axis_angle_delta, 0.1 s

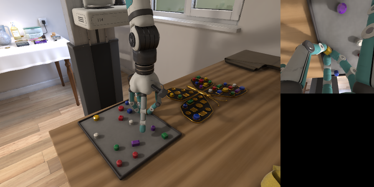R 544 -89 23, 0 0 -100, -86 -51 0, 15, tips 0 -16 146, 109 -36 132, 9 13 147, -9 13 146, -109 -35 133. Camera 931 -385 385, -70 50 -52, 59 81 -2

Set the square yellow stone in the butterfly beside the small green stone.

position: 0.0 0.0 1.1; gripper: 1.2; thumb: 0.0 0.2 -0.1; index: 0.0 0.0 0.0; middle: -0.1 -0.2 -0.1; ring: 0.1 -0.2 -0.1; little: 0.0 0.0 0.0
